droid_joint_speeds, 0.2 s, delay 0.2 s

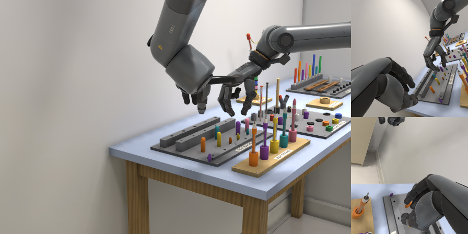R joints -1 27 -31 102 26 -49 -6, 488 -140 134, 1 1 -100, 79 61 1, 18, tips 16 29 123, 25 64 124, 6 64 125, -13 40 67. L joints 49 63 -85 93 -160 -19 -129, 487 87 207, 17 -48 -86, -50 71 -50, 14, tips 17 -32 124, 25 -62 124, 6 -62 125, -14 -63 121. Torso joints 889. Camera -12 1062 491, 48 -83 -28, -87 -50 -1

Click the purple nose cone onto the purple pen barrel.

[0.32, -0.44, -0.12, -0.79, -0.26, 0.28, 0.15, 0.80, 0.000, 0.000, 0.000, 0.000, 0.000, 0.000, 0.000, 0.000, 0.000, 0.000, 0.000, 0.000, 0.00, 0.00, 0.00, 0.00, 0.00, 0.00, 0.00, 0.86, 0.000, 0.000, 0.000, 0.000, 0.000, 0.000, 0.000, 0.000, 0.000, 0.000, 0.000, 0.000, 0.000]
